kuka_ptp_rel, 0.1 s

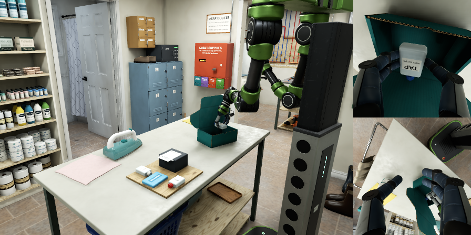R joints 10 1 131 -16 -95 -162, 461 -321 325, 0 0 -100, -82 57 0, 40, tips 0 -29 146, 12 28 146, -12 28 146. L joints -38 15 78 -33 -104 -54, 508 -36 128, 20 -14 -97, 4 99 -14, 45, tips 0 31 145, 12 -31 147, -12 -32 146. Torso joints 841. Base. Camera -554 1192 671, 75 -59 -29, -61 -79 0

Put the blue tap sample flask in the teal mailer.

R: PTP_REL {A1 -0.01, A2 -0.04, A3 0.08, A4 -0.01, A5 -0.02, A6 0.00}
R: GRIP(40.4)
L: PTP_REL {A1 0.18, A2 0.61, A3 -3.35, A4 0.70, A5 2.41, A6 1.30}
L: GRIP(30.6)
